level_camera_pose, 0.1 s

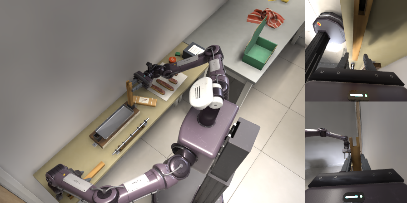R -96 1210 914, -67 -15 -73, -74 0 67, 27. L -319 1372 460, 37 82 44, -77 0 64, 46. Base. Camera 2230, 2 83 56, 100 -2 0
R476802479433485427426500567027 L420843365537582544423500564046 B500500500

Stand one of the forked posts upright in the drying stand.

R476805478433486427426502567019
